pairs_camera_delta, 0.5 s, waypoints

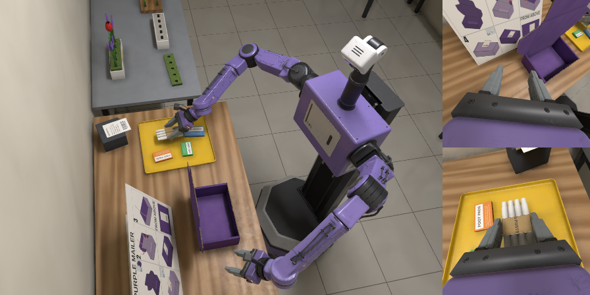R -246 -75 1777, -76 52 38, -28 -80 53, 60. L 43 383 1261, -68 6 73, 48 -71 51, 54. Base. Camera 2274, 5 -56 -83

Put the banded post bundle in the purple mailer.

R: position x=+128 y=+97 z=-120 rotation rx=+0.0 ry=+0.9 rz=+1.3 grip=-10 | L: position x=+0 y=+0 z=+0 | base forward=+0 left=+0 turn_left=+0.0
